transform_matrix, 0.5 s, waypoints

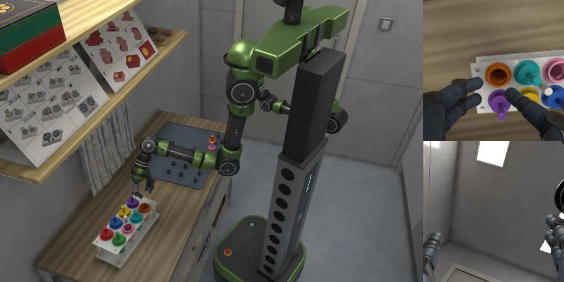R 304 -221 1352, 19 -1 98, -98 1 19, 126, tips 0 -75 146, 12 74 147, -12 74 147. L 362 515 972, -5 0 -100, -6 100 0, 28, tips 0 23 146, 12 -22 147, -12 -22 146. Base. Camera -518 1155 2122, 48 -61 -63, -78 -63 1
right matrix: 0.009 -0.981 0.195 0.304 1.000 0.008 -0.007 -0.221 0.006 0.195 0.981 1.352; gripper: 0.126; thumb: 0.000 -0.075 0.146; index: 0.012 0.074 0.147; middle: -0.012 0.074 0.147
left matrix: -0.997 -0.065 -0.051 0.362 -0.065 0.998 0.000 0.515 0.051 0.004 -0.999 0.972; gripper: 0.028; thumb: 0.000 0.023 0.146; index: 0.012 -0.022 0.147; middle: -0.012 -0.022 0.146
base: 0.000 0.000 0.000

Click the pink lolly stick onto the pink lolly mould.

right matrix: 0.009 -0.981 0.194 0.303 1.000 0.007 -0.007 -0.222 0.006 0.194 0.981 1.352
left matrix: -0.879 0.475 -0.029 0.385 0.475 0.880 -0.003 0.306 0.024 -0.017 -1.000 0.947; gripper: 0.027
